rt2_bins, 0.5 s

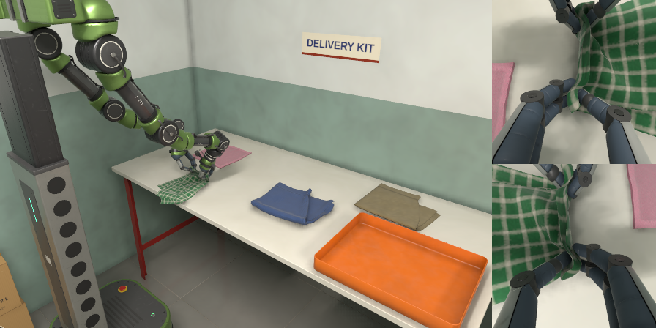R 587 -101 840, 28 47 -84, 95 0 32, 0, tips 0 -11 145, 12 5 145, -12 4 146. L 587 6 840, 28 -50 -82, -95 0 -32, 0, tips 0 6 145, 12 -5 147, -12 -5 148. Base. Camera -529 -1392 1704, 67 61 -43, 67 -75 -2

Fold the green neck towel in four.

0 133 128 154 127 107 128 255 128 128 128 128 128 128 128 128 128 133 128 154 128 107 128 255 128 128 128 128 128 128 128 128 128 128 128 128
